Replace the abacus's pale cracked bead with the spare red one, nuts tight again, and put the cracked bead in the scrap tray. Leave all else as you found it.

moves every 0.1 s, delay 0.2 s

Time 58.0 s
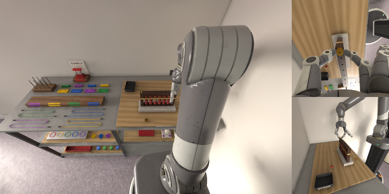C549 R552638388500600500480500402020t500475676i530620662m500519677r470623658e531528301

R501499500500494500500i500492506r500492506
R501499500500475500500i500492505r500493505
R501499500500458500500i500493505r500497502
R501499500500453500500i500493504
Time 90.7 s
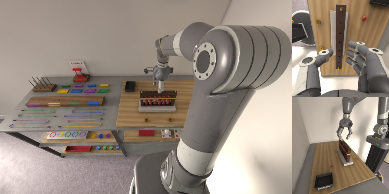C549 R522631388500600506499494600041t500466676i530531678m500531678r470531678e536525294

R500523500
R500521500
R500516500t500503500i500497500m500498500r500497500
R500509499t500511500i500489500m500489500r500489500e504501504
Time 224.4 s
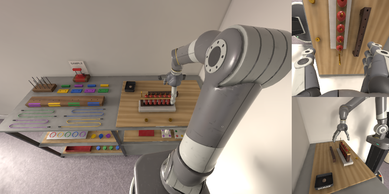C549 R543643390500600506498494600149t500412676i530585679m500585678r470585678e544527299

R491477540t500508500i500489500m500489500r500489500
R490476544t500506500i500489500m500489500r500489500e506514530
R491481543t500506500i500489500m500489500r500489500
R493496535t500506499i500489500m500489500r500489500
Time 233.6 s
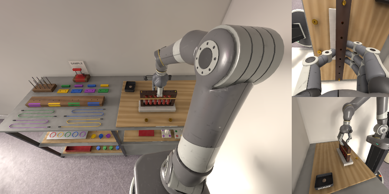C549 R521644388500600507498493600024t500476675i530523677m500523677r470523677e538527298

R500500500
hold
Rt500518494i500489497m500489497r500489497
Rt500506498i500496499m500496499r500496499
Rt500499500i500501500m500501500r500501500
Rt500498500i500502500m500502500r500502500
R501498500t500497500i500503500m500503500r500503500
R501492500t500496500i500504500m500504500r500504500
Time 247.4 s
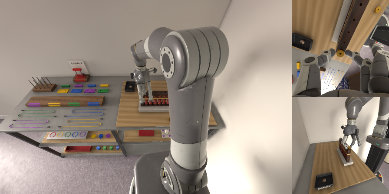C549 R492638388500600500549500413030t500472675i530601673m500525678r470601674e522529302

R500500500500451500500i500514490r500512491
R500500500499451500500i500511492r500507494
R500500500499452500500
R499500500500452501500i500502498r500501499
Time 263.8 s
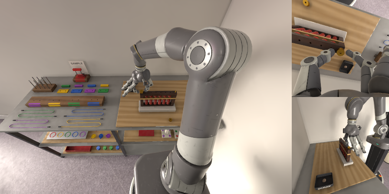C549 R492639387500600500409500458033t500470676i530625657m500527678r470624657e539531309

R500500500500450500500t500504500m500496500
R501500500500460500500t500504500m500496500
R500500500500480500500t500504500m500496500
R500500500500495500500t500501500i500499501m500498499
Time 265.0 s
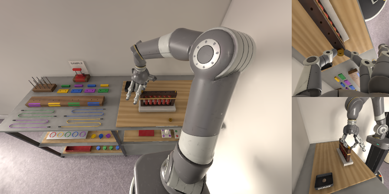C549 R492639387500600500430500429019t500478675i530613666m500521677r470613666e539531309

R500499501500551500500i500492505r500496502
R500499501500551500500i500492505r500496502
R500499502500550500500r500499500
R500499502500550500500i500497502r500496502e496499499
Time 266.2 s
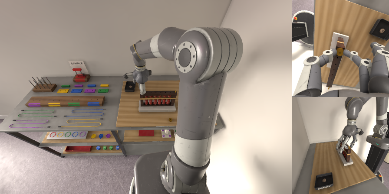C549 R492639388500600499496501600018t500477676i530598675m500519677r470595676e529530306

R502499501500548500500
R502500502500549500500
R502500501500549500500
R502499501500548499500
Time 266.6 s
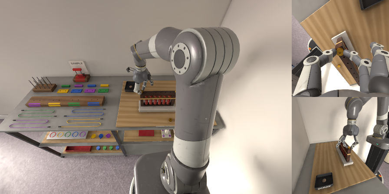C549 R492639388500600500566500575018t500477676i530597676m500519677r470595676e527529305

R502500501500548499500
R502500501500549500500
R502499501501549500500e499500499
R501500501500549499500t500512495i500499500m500487495
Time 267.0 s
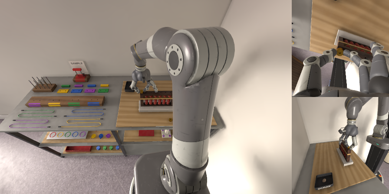C549 R493639388500600499600500510018t500477676i530597676m500519677r470595676e524529304

R502500501500549499500
R502500501500549500500
R502499500501548500500t500507498m500491497
R502499500500548499500t500501500m500497500
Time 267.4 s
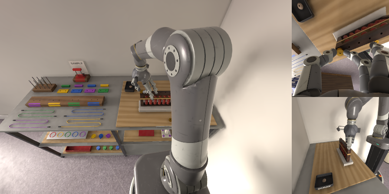C549 R493639387500600500572500431018t500478675i530596676m500519677r470595676e523529303

R501500500500545499500t500498500m500501500
R501500500500528500500t500497500m500502500
R501500500500509500500t500496500m500502499
Rt500495500i500504498m500504499r500504498
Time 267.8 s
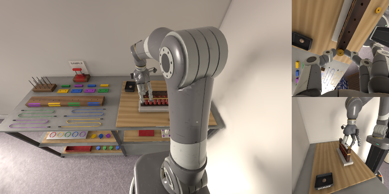C549 R493638387500600500522500402022t500476675i530596676m500521678r470595676e521529302

R499501500500496500500i500515492m500505500r500515492
R499500499500479500500i500517490r500517491
R500500500500460500500i500516490r500516490
R501500501500452500500t500499500i500515489r500515490
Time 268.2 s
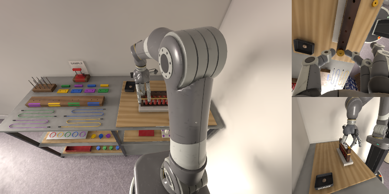C549 R493639387500600500525500403030t500472676i530604672m500525677r470603672e521529302

R500500501500451500500i500512491r500513490
R500500500500451500500i500508493
R500500500500452500500
R501500500500452500500i500501499r500504496
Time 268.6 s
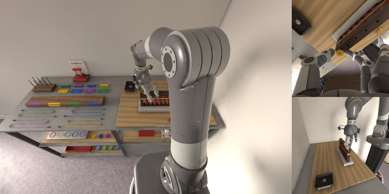C549 R492639388500600500583500445033t500471676i530622659m500527678r470622660e523529303

R501500501499452500500
R500500500499452500500i500503497
R499500500500451501500i500504496
R500500500500451501500e509500503
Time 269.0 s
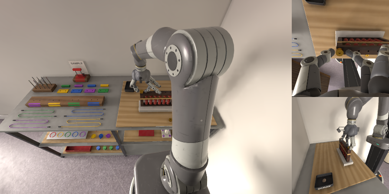C549 R493639388501600500599500516033t500471676i530622660m500527678r470621660e525529304

R500500500500451500500i500503497
R500500501500452500500
R499500500500452500500
R499499499500451500500i500503497
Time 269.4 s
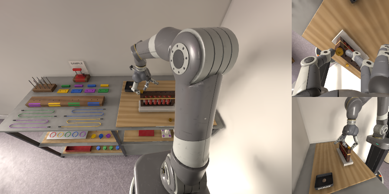C549 R492639388500600500560500580033t500471676i530620661m500527678r470621660e528530305

R500499499500452500500
R500500500500452500500i500503497
R500500500500451500500i500503497
R500500500500451500500i500506494
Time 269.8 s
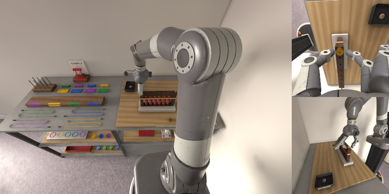C549 R492639388500600500489500599033t500471676i530618662m500527678r470621660e530530306

R500500499499452500500
R500500499499452500500
R500500500500452500500e510502504
R500500499500451500500
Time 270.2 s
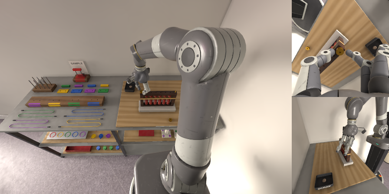C549 R492639388500600500424500564033t500471676i530618662m500527678r470621660e533530307

R501500499500450500500
R500500500500449500500
R500500500500449500500t500502500m500498500r500504496
R501500500500449500500t500504500m500496500
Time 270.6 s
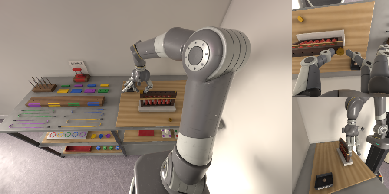C549 R492639387500600500400500493033t500471676i530619662m500527678r470621660e537531308

R501500500500449500500
R500500500500449500500t500504500m500496500r500504496
R500500500500450500500t500504500m500496500
R501500500500463500500t500504500m500496500
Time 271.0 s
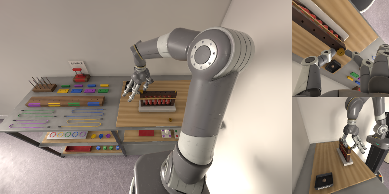C549 R492639387500600500436500424027t500474676i530619662m500524678r470620661e541532310

R501500500500484500500t500499500m500499500
Rt500502499i500505496m500494498r500503497
Rt500506498i500501499m500488496r500500499
Rt500510496i500497503m500483493r500496503
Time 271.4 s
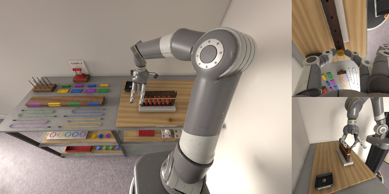C549 R493639387500600500474500403023t500476676i530619662m500522678r470620661e543532311

R500500500500514500500i500493506r500494504
R500500500500535500500t500510497i500493505m500483494r500495504
R500499500500548500500i500493505r500497502
R500499501500551500500
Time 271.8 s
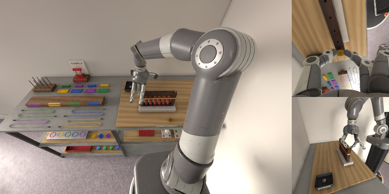C549 R492639387500600500458500409019t500478675i530615665m500520677r470610669e541532310

R499500501500551500500i500499500r500499500
R499500501500551500500r500497501e494499498
R500500501500551500500r500495503
R500500502500551500500r500493504
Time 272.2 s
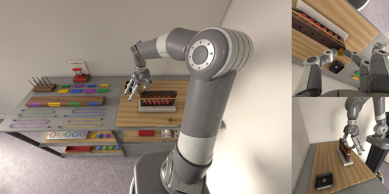C549 R492639387500600500406500466018t500478675i530605672m500520678r470608670e537531309

R500500502500551500500i500505497r500493504
R500500502500549500500
R500500502500548500500
R501500502500549500500r500498501
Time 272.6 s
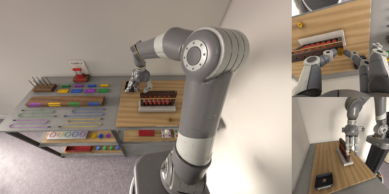C549 R492639387500600500409500542018t500478675i530604673m500520678r470601674e534530307

R501500502500549500500
R501500502501548500500
R501500502501549500500
R501500501500549500500
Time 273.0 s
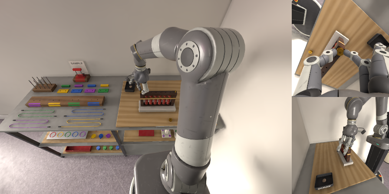C549 R492639388500600499463500593018t500477675i530607671m500519677r470599675e531530306

R501500501500548500500
R502500501500548499500
R502500501500549499500
R501500501500549500500
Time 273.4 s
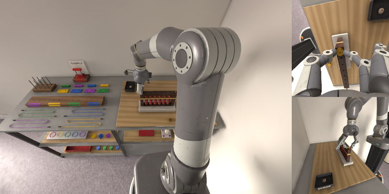C549 R492639388500600500545500589018t500477676i530608671m500519677r470598675e528530305

R502500501501549500500e499499499
R502500501501549500500
R502500501500548500500
R501500501500548500500
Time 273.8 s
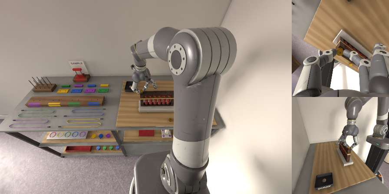C549 R492639388500600500591500542018t500477676i530608671m500519677r470598675e526529304

R501500501500549499500
R502500500500549499500
R501500500500549500500
R500501498500549500500
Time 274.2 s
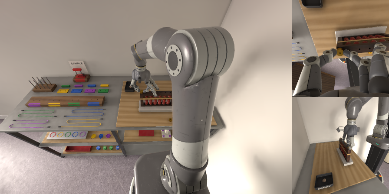C549 R492639388500600500595500469019t500477676i530608671m500519678r470598675e524529303

R499501496500549500500t500511496m500485494r500498500
R496501496499549500500
R494501496499542500500
R495501497499523500500t500508498r500498501
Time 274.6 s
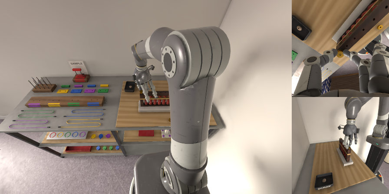C549 R494639388500600501547501412014t500480674i530608671m500518677r470597675e521529302

R495501498499507500500
Rt500506498m500487495
Rm500488496
Rt500505498m500489496
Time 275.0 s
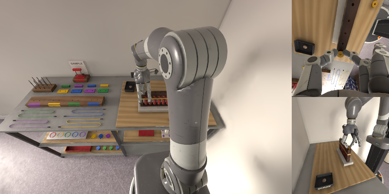C549 R493638388500600500518500402013t500481675i530608671m500518677r470595676e520529302

Rm500490496
Rt500504499m500493498
R498502499t500501499m500497499
R498501499t500499500m500501500
Rt500498500m500502500
R498500499t500497500m500503500
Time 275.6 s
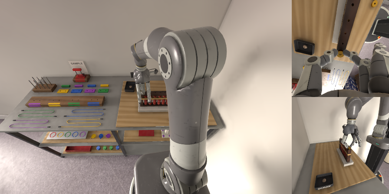C549 R493638388500600500518500402014t500480675i530608671m500518677r470594676e520529302

R499494499t500496500m500504500
R500486499500499500500t500492500i500508494m500507500r500515492
R503480498500493500500t500493501i500507495r500517491
R507480497500484500500i500513490r500517490
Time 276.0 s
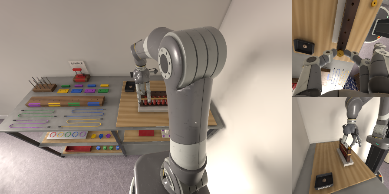C549 R493636387500600500519500402021t500477675i530608671m500522677r470595676e521528300

R513490494500471500500r500516489
R517500491500460500500i500506495r500514490
R519504489500456500500i500505495r500510492
R519504489500455500500i500505496r500505495
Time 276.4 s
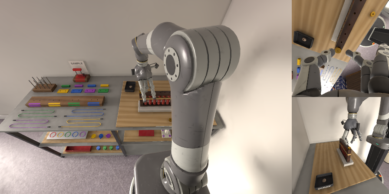C549 R497630385500600500551500414032t500471676i530619662m500527678r470616664e524527296

R518504489500454500500i500505496r500503497
R519504490499454500500i500503497r500503497
R519504490499455500500i500505496r500503497
R518504490500456500500r500503497
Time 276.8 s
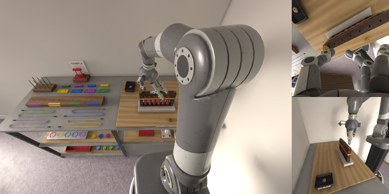C549 R505632380500600500594500467033t500471676i530621660m500527678r470621661e528525292

R517504489500457500500r500503497
R517504490500457500500r500503497
R518504491500457500500
R518504489500457500500r500503497
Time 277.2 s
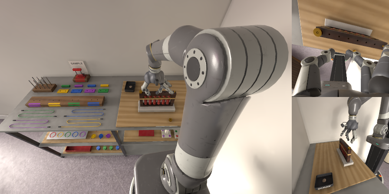C549 R513634376500600500594500534033t500471676i530625657m500527678r470619662e531524287

R517503489500457499500r500507494
R517503490500456499500r500507494
R517504490499456500500
R518504490499457500500
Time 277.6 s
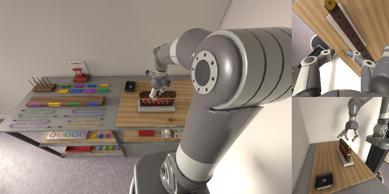C549 R521636371500600500552500585033t500471676i530625657m500527678r470620661e532523283

R518504489500457500500
R518504489500457500500
R517504489500458500500
R517504490500459500500
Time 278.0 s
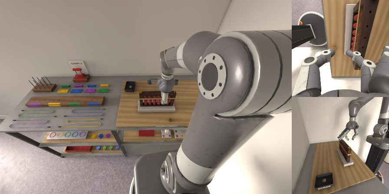C549 R529638367500600500487500599033t500471676i530625657m500527678r470625657e533522279

R517504490500458499500
R517503490500458499500
R517504489500459500500
R517509490500460500500
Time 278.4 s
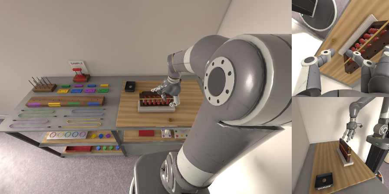C549 R537639362500600500429500571033t500471676i530625657m500527678r470625657e534522275

R516516491500463499500
R512526493499472499500
R507536495499482500500
R503545498500492500500
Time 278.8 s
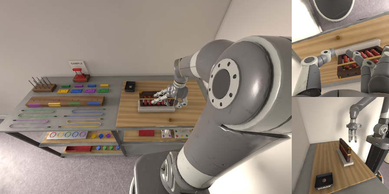C549 R544645358500600500402500520033t500471676i530625657m500527678r470625657e535522277

R501549500
R500547500
R500540500
R500530500501500500500
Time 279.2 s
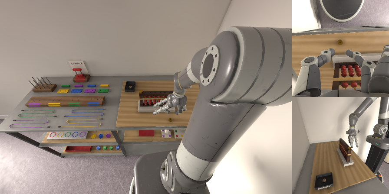C549 R545665357500600499400500508033t500471676i530625657m500527678r470625657e536525292

R500520499
R500510499
hold
hold
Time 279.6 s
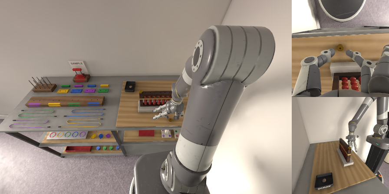C549 R545677357500600499400500509033t500471676i530625657m500527678r470625657e537528301

hold
hold
R500505500
R500510499t500504500m500497500
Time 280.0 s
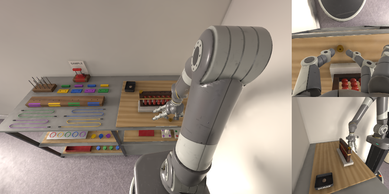C549 R545677357500600500400500509033t500471676i530625657m500527678r470625657e537528300

R500513499m500496500
R500512499t500504500
Rt500504500m500496500
Rt500504500m500496500
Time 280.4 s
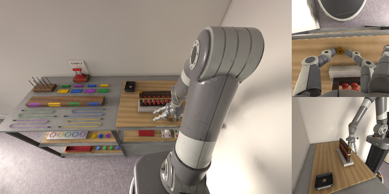C549 R545683356500600500400500509026t500474676i530625657m500524678r470625657e537529305

R500500500t500504500
Rt500501500m500499500
Rt500503499i500497503m500495498r500498501
Rt500506498i500493506m500490497r500494505
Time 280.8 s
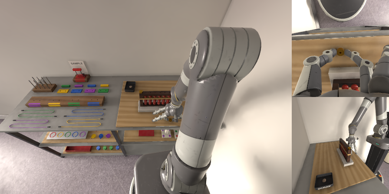C549 R545683356500600500400500509022t500477676i530625657m500523678r470625657e537530305

R500499500m500489496r500492506
R500493500t500507497i500492506m500489496r500492506
R500484501500499500500t500508498i500492506r500492506
R501474504500496500500i500492506m500490497r500492505
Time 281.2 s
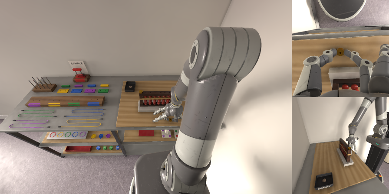C549 R545682356500600500400500509020t500477676i530618663m500521677r470617663e537529304

R502466509500492500500i500492505r500492505
R503460514500487500500i500492505r500492505
R503457518499483500500i500492505r500492505
R504456520499481500500i500492505m500489496r500492505
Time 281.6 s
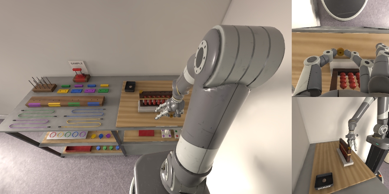C549 R546667360500600501400500496020t500478676i530608670m500521677r470608669e537525294

R504457521500480500500i500493504r500492504
R505458522500480500500i500496502r500492504
R505459524499479500500
R505463529499476500500i500498501r500496502
